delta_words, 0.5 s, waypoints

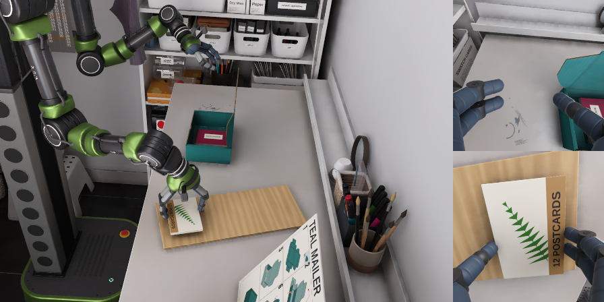R -81 885 915, 0 100 0, -98 0 -20, 83, tips 0 -49 145, 12 52 146, -12 52 146. L -9 719 1526, 78 62 -7, -8 0 -100, 60, tips 0 39 138, 12 -38 139, -12 -38 138. Base. Camera 923, 3 59 81, 100 -5 0

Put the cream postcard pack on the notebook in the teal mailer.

R left 1 up 44 tipaway 0 close 15t500518499i500482500m500482500 L left 1 tipaway 0 close 1t500500500i500500500m500500500 B500500500
